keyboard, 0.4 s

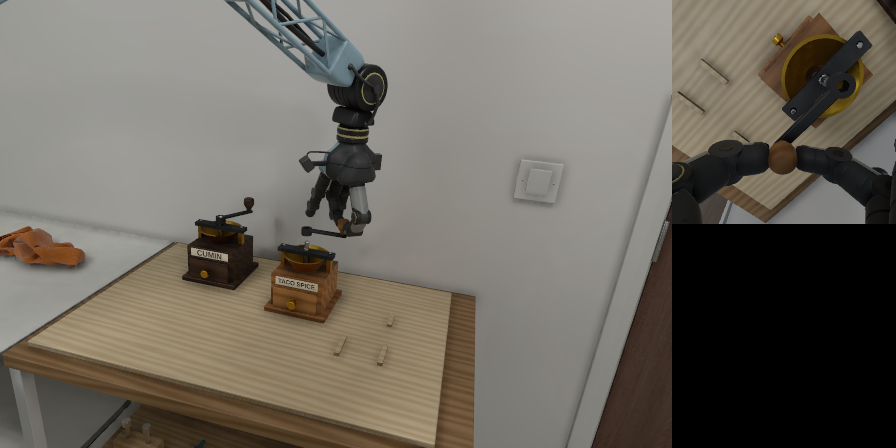R 38 356 907, -2 100 1, -40 -1 92, 17, tips 0 -22 157, 30 108 170, 0 18 159, -30 96 176. Camera 550, 2 36 93, 100 -6 0

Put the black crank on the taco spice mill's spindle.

> d1 f11 s4 j1 x15
